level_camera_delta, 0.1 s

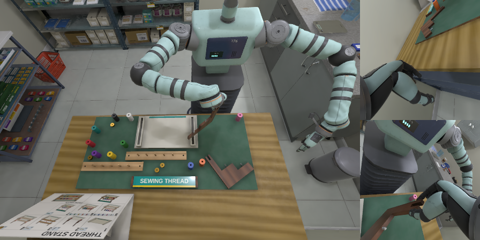R 139 644 416, -3 100 -1, 76 3 64, 14, tips 13 20 104, 13 55 105, 5 37 52. L 592 850 287, -1 100 0, 66 0 75, 34, tips 13 -8 105, 13 -71 106, 5 -37 62. Base. Camera 913, -5 88 48, 100 5 0

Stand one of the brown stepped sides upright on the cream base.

R465489482499523502487t504532487i506469484m500500500 L500500500500500500499t500500500i500500500m500500499 B500500500
